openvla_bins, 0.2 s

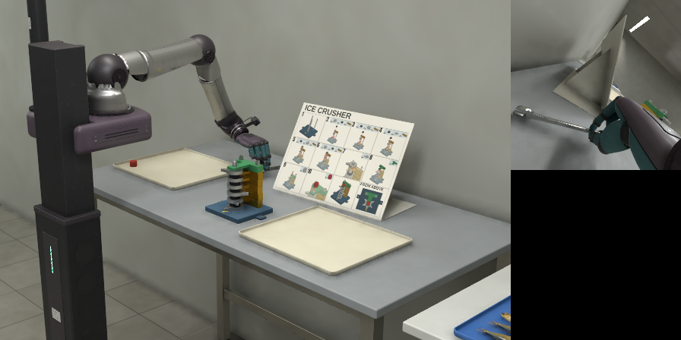R 34 -10 2628, 29 96 -2, 57 -19 -80, 0, tips 15 40 123, 18 53 125, 6 45 63, -10 43 56, -22 42 51. Base. Camera 813, 0 -95 -30

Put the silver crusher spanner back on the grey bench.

131 131 127 114 132 116 0 128 128 128 128 128 128 128 128 128 128 128 128 128 128 128 128 128 128
